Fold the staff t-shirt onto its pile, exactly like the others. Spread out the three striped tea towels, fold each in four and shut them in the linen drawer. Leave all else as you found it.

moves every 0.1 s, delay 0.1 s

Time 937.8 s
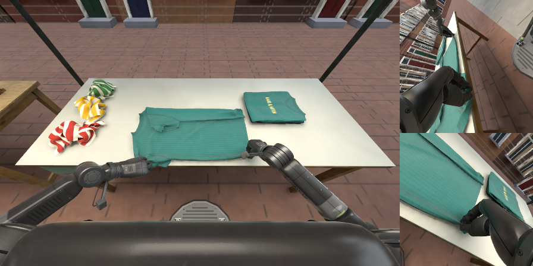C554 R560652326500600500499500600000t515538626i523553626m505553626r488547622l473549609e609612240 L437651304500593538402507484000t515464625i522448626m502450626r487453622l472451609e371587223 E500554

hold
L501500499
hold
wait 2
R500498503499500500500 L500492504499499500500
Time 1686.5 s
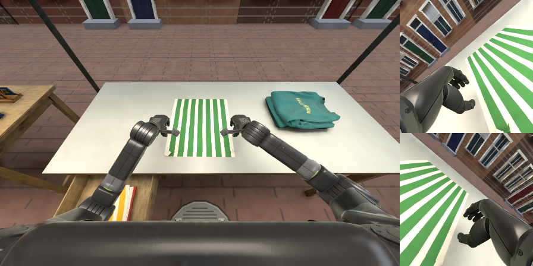C554 R541636357499598520498480598043t515518624i521576626m504576625r488576621l472578609e601606275 L456636357501598519498519402043t515482625i521424625m504424625r488424622l473422609e416623264 E500554

R500510537493501499500 L501510538493500500500
R500514537493502500500 L501514537493499500500
R500516535493502500500 L501517536493499500500
R500515528494501500500 L501516529495500500500
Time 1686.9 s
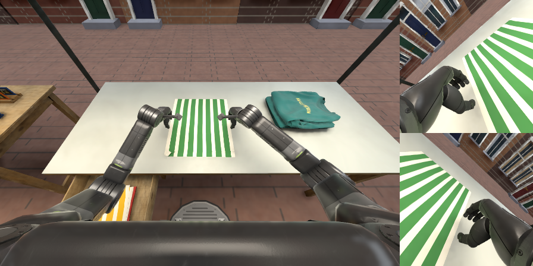C554 R541641372500600508500492600043t515518624i521576626m504576625r488576621l472578609e592605285 L456641372500600508499508400043t515482625i521424625m504424625r488424622l473422609e422618278 E500554

R500512520496501500500 L500512521497500500500
R500507509 L500506510
L500501503500499500500
R500498499
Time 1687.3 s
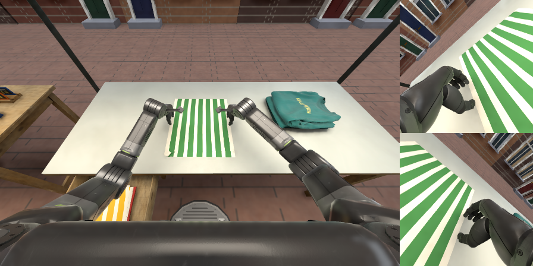C554 R541646379500600503501497600043t515518624i521576626m504576625r488576621l472578609e588604289 L456646379501600503498503400043t515482625i521424625m504424625r488424622l473422609e425616282 E500554

hold
hold
hold
R499499499
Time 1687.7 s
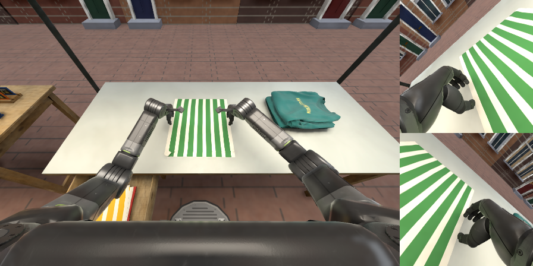C554 R541646379500600503501497600043t515518624i521576626m504576625r488576621l472578609e588604289 L456646380500600504499504400043t515482625i521424625m504424625r488424622l473422609e425616283 E500554

L500499497
hold
hold
hold
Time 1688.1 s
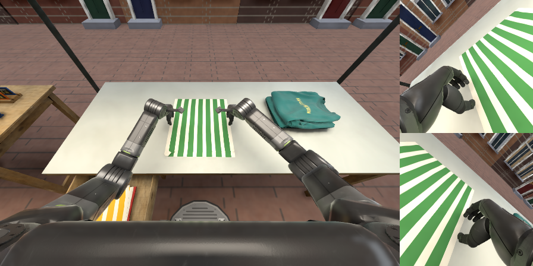C554 R541646379500600503501497600043t515518624i521576626m504576625r488576621l472578609e588604289 L456646379500600504499504400043t515482625i521424625m504424625r488424622l473422609e425616282 E500554

R500502500499500500500 L500502501499500500500
R501505501 L500506502
R501509502498500500500 L501509502498501500500
R501511503498500500500 L501511502
R500512502e496499503 L500512502498500500500
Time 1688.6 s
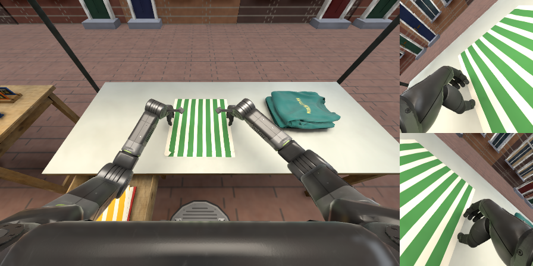C554 R541648380500600502501498600043t515518624i521576626m504576625r488576621l472578609e587604289 L456649380500600502499502400043t515482625i521424625m504424625r488424622l473422609e426615283 E500554

R500512501499500500500 L500513501
R500513500 L500512500
R500513499 L500513499
R500510499 L500510500
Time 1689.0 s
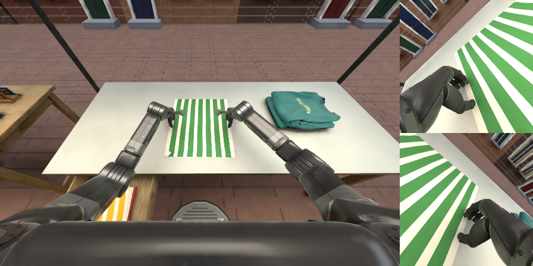C554 R541654381500600500501500600043t515518624i521576626m504576625r488576621l472578609e585604290 L457655381500600500499500400043t515482625i521424625m504424625r488424622l473422609e427616283 E500554

R500506500 L500507499
R500503500 L500503499
R500501499
hold
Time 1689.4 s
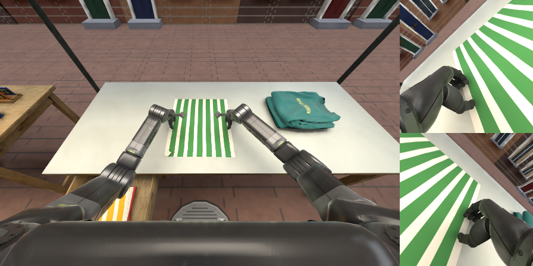C554 R541658381500600500501500600043t515518624i521575626m504576625r488576621l472578609e584605290 L457658381500600500499500400043t515482625i521424625m504424625r488424622l473422609e428616283 E500554

hold
Rt500505500i500494500m500495500r500495500l500495500 Lt500493500i500504500m500505500r500505500l500504500
hold
Rt500505500i500494500m500495500r500495500l500495500 Li500504500m500505500r500505500l500504500
Rt500504500i500494500m500495500r500495500l500495500 Lt500495500i500504500m500505500r500505500l500504500
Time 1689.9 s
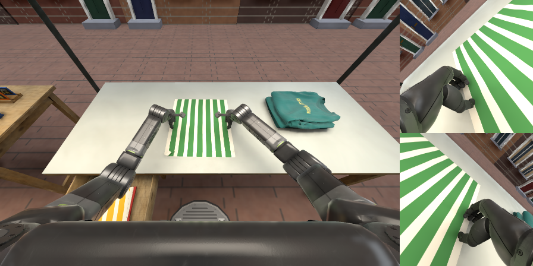C554 R541658381500600500501500600036t515521624i521572626m504572625r488572621l472575609e584605290 L457658381500600500499500400036t515478625i521427625m504428625r488428622l473425609e428616283 E500554

Ri500494500m500495500r500495500l500495500 Lt500495500i500504500m500505500r500505500l500504500
Rt500503500i500493499m500495500r500495500l500495500 Lt500495500i500504500m500505500r500505500l500504500
Rt500504500i500493499m500495500r500495500l500495500 Lt500495500i500504500m500505500r500505500l500505500
Rt500504500i500494500m500495500r500495500l500495500 Lt500495500i500504500m500505500r500505500l500505500
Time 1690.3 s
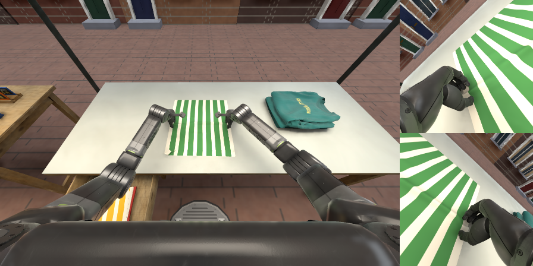C554 R541658381500600500501500600025t515524624i521564625m504566625r488566621l472568609e584605290 L457658381500600500499500400024t515472625i521433625m504434625r488434622l473430609e428616283 E500554

Rt500504500m500495500r500495500l500494500 Lt500495500i500504500m500505500r500505500l500505500
Rt500505500i500495500m500495500r500495500l500494500 Lt500495500i500504500m500505500r500505500l500505500
R500500499t500505500i500494500m500495500r500495500l501494500 Lt500494500i500504500m500505500r500505500l500505500
Rt500505500i500494500m500495500r500495500l501494500 Lt500494500i500504500m500505500r500505500l500505500
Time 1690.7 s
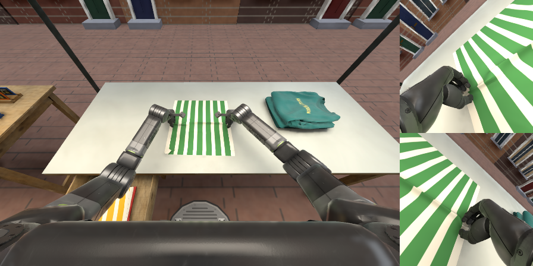C554 R541658381500600500501500600015t515529624i521558626m504559625r488559622l472561609e584605290 L457658381500600500499500400013t515467625i521438625m504440625r488441622l473437609e428616284 E500554

Rt500505500i500494500m500495500r500495500l500494500 Lt500494500i500504501m500505500r500505500l500506500
Rt500505500i500494499m500495500r500495500l500495500 Lt500494499i500504500m500505499r500505500l500506500
Rt500506500i500493499m500495500r500495500l500494500 Lt500493500i500506500m500506500r500505500l500506500
Rt500506500m500495500r500495500l500495500 Lt500493500i500507500m500505500r500505500l500506500
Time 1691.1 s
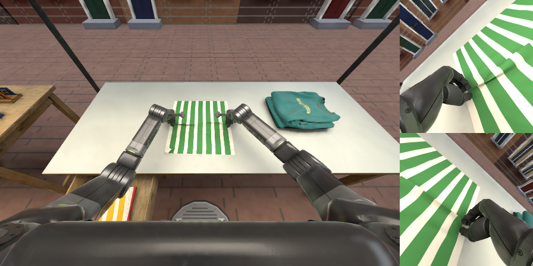C554 R541658381500600500501500600005t515533625i521552626m504554625r488554622l472554609e584605290 L457658381500600500499500400003t515462625i521442626m504445625r488446622l473443610e428616284 E500554

Rt500507500m500495500r500495500 Lt500493499m500505500r500505500l500506500
Rt501509498i500495499m500498499r500496500 Lt500497498i500508498m500507499r500504500
Rt502522492i499488495m500494497 Lt501487496i500509497m500506498
Rt503533486i498482492m501491495 Lt502474491i499514495m500507496
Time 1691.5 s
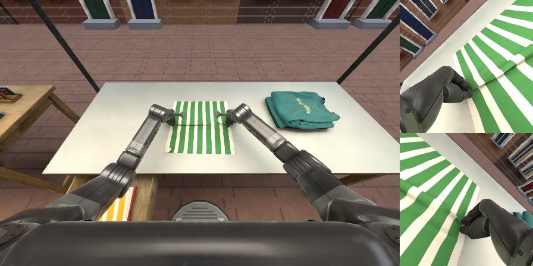C554 R541657381500600500501500600001t515535626i522551626m504551626r487548622l472549609e584605290 L457658381500600500499500400000t515462626i521448626m504450626r487452622l473450610e428616284 E500554

Rt504535483i497479490m501489494 Lt504463485i498518492m501509495
Lt504461483i497521491
Lm501510495
Lm501511494
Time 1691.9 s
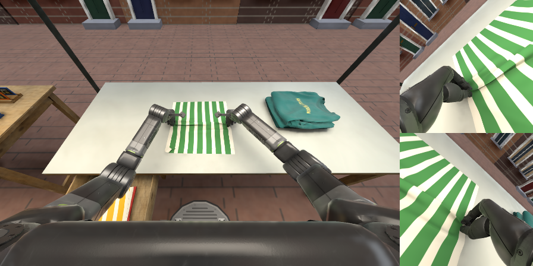C554 R541657381500600500501500600000t515536625i520550626m505551626r488547622l472549609e584605290 L457658381500600500499500400000t515459626i522447626m504449626r487453622l473451610e428616284 E500554

Lt504462482m501512494
Li496522490
hold
hold
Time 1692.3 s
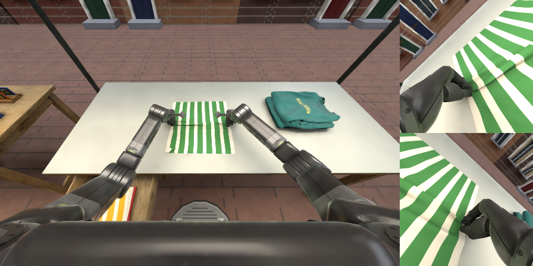C554 R541657381500600500501500600000t515536625i520550626m505551626r488547622l472549609e584605290 L457658381501600500499500400000t515458626i523447626m502451626r487453622l473451610e428616284 E500554

R500497499 L499497499
R500492499501500500500 L498493499501500501500
R501486500502500500500 L499487499
R501483499502500500500 L499483499502500500500
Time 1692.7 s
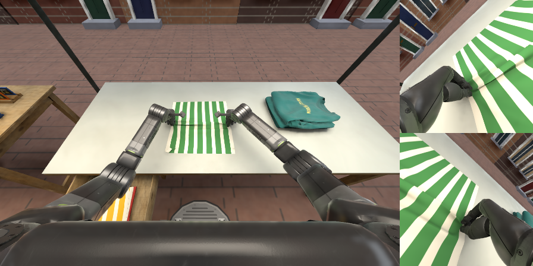C554 R541656381500600500501500600000t515536625i520550626m505551626r488547622l472549609e585605289 L457656381500600501499501400000t515458626i522447627m502451626r487453622l473451610e427616283 E500554

R500481499502500500500 L500481499
R499482499502500500500 L500481498502500500500
R499482499502500500500 L500481499502500500500
R500482499t504534484 L499483499502500500500
